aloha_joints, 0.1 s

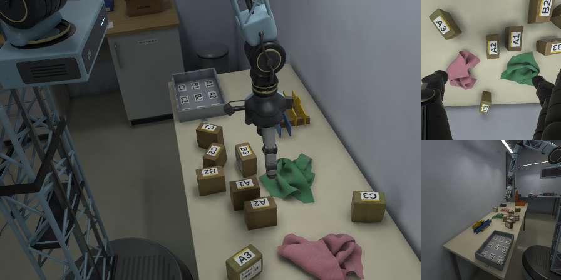R joints 22 49 7 118 -23 15 -86, 592 -147 299, 0 0 -100, -2 100 0, 152, tips 0 -89 176, 30 119 162, 0 86 179, -30 119 162. Torso joints 876. Camera 477 -1017 1019, -3 79 -61, 100 -4 -9
[0.380, 0.851, 0.130, 2.060, -0.399, 0.254, -1.493, 1.00, 0.000, -0.089, 0.176, 0.030, 0.119, 0.162, 0.000, 0.086, 0.179, -0.030, 0.119, 0.162, 0.876]

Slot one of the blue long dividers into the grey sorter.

[0.351, 0.834, 0.167, 2.065, -0.420, 0.275, -1.515, 0.88, 0.000, -0.079, 0.175, 0.030, 0.124, 0.157, 0.000, 0.076, 0.178, -0.030, 0.124, 0.157, 0.876]
